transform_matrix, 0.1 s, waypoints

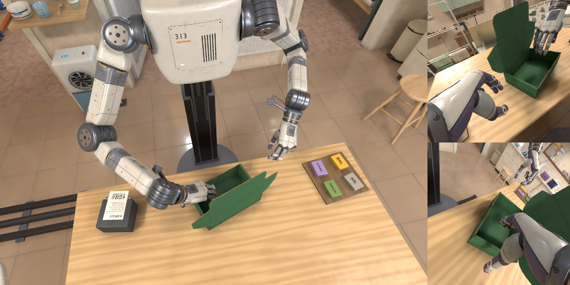R 454 -91 904, 0 0 -100, -31 95 0, 96, tips 15 -12 123, 21 105 125, 4 106 125, -12 107 122, -28 102 103. L 342 232 943, 2 -38 -92, -98 18 -10, 36, tips 15 -21 124, 24 -73 126, 7 -72 125, -10 -40 66, -21 -39 59. Base. Camera 804 -64 1762, -56 8 -82, 19 98 -4
right matrix: -0.951 -0.308 0.003 0.454 -0.308 0.951 0.002 -0.091 -0.003 0.001 -1.000 0.904; gripper: 0.096; thumb: 0.015 -0.012 0.123; index: 0.021 0.105 0.125; middle: 0.004 0.106 0.125; ring: -0.012 0.107 0.122; little: -0.028 0.102 0.103
left matrix: -0.204 -0.979 0.020 0.342 -0.906 0.181 -0.384 0.232 0.372 -0.096 -0.923 0.943; gripper: 0.036; thumb: 0.015 -0.021 0.124; index: 0.024 -0.073 0.126; middle: 0.007 -0.072 0.125; ring: -0.010 -0.040 0.066; little: -0.021 -0.039 0.059
base: 0.000 0.000 0.000

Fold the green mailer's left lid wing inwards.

right matrix: -0.952 -0.306 0.007 0.454 -0.306 0.952 0.000 -0.091 -0.007 -0.002 -1.000 0.904; thumb: 0.015 -0.013 0.123; index: 0.021 0.106 0.124; little: -0.028 0.105 0.102
left matrix: -0.217 -0.976 0.016 0.342 -0.904 0.194 -0.382 0.232 0.370 -0.098 -0.924 0.943; gripper: 0.037; thumb: 0.016 -0.021 0.124; index: 0.023 -0.074 0.126; middle: 0.006 -0.072 0.125; little: -0.022 -0.039 0.058
